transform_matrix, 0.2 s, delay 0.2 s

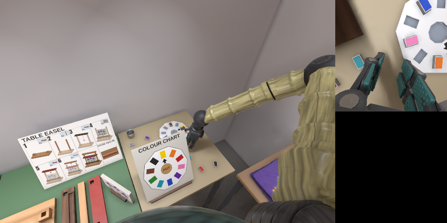R 604 -384 64, 11 15 -98, 80 -60 0, 38. Base. Camera 126 -33 885, 66 -28 -69, -39 -92 0
matrix: 0.590 0.800 0.111 0.604 0.786 -0.600 0.149 -0.384 0.185 -0.001 -0.983 0.064; gripper: 0.038
base: 0.000 0.000 0.000

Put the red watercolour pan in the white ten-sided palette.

matrix: 0.775 0.598 0.203 0.549 0.577 -0.802 0.154 -0.395 0.255 -0.002 -0.967 0.064
